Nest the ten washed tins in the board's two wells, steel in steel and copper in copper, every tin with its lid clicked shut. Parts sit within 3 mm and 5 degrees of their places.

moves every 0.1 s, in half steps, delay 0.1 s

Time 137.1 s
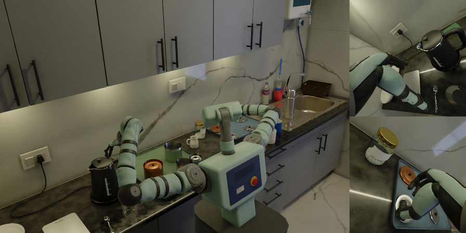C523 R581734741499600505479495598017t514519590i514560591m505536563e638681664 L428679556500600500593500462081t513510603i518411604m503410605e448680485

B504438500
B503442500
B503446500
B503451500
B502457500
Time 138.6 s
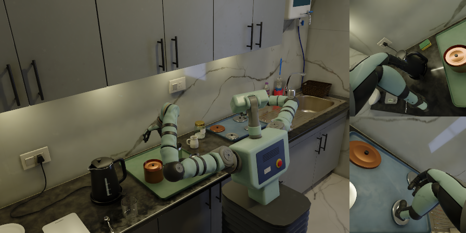C523 R619734775499600505479495598017t514519590i514560591m505536563e680681701 L467679590500600500593500462081t513510603i518411604m503410605e490680521

R517504510
R529512521500502500500
R546524534500504500500
R561538542500506500500
R563552544501508502500
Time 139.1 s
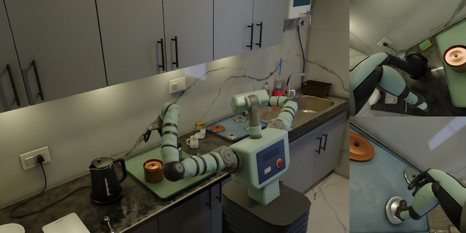C523 R627739782499600504481496598017t514519590i514560591m505536563e680682701 L467679590500600500593500462081t513510603i518411604m503410605e490680521

R556560539503508500500
R537554525502506499500
R517540510502504499500
R506520501
hold
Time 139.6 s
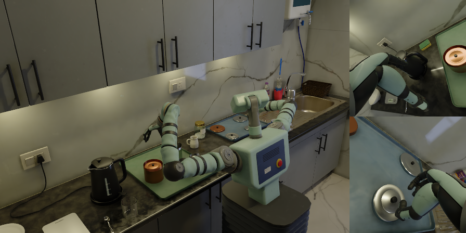C523 R637753790500600505486495599017t514519590i514560591m505536563e678687704 L467679590500600500593500462081t513510603i518411604m503410605e490680521

R500498497
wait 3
R502496499
R502496499
hold
hold
R500508497t500505500i500495500
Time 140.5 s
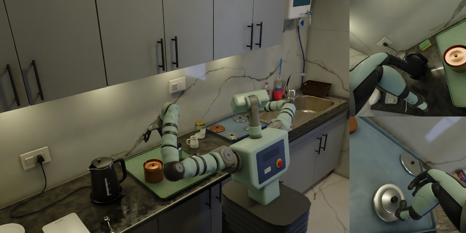C523 R637753790500600505486495599017t514519590i514560591m505536563e678688704 L467679590500600500593500462081t513510603i518411604m503410605e490680521

R499520496
R498528494i500495500
R498530497i500495500
R499522498t500501500i500495500
R500514497t500502500i500495500
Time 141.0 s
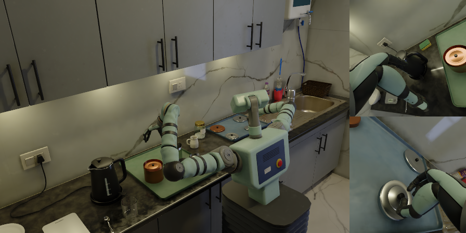C523 R637760789500600505486495599010t514523590i515555592m505536563e677690705 L467679590500600500593500462081t513510603i518411604m503410605e490680521

R500506497t500503500i500495500
R500502497t500503500i500495500
Rt500503500i500495500
Rt500501499i500497498
Rt501508496i502491494m500500498
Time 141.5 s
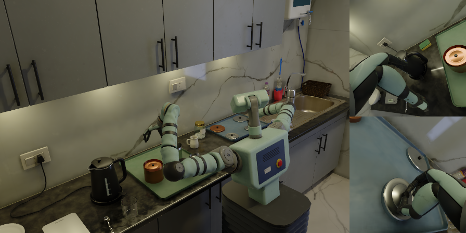C523 R637762789500600505486495599004t514526591i515549593m505536563e676691705 L467679590500600500593500462081t513510603i518411604m503410605e490680521

Rt502515491i503485489m500500497
Rt503517490i504484489
Rt503518490i504483489m500500497
Rm500500497
R500482497
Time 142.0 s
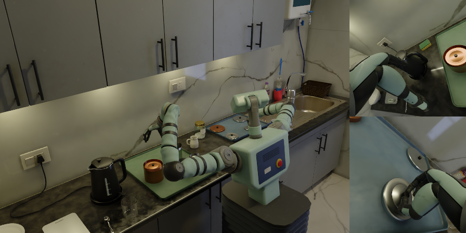C523 R637762789500600505486495599003t515527590i515548592m505536559e676691705 L467679590500600500593500462081t513510603i518411604m503410605e490680521

R497464495501498502500t502518490m500500497
R485444481501492502500
R471428466500484500500
R456434451500480500500i504483488m500500498
R441450436498478501500
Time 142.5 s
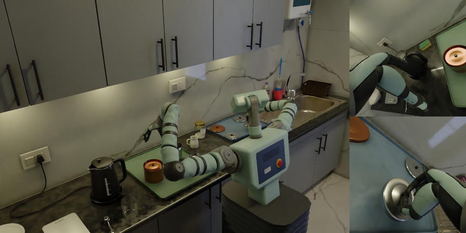C523 R632750784499600506478494597003t514527591i515548592m505536555e680686702 L467679590500600500593500462081t513510603i518411604m503410605e490680521

R432466428497478500500
R427480424499478498500t503518489m500501499
R426486422500478500500
R427488424498478501500e494490502
R426488422498478501500
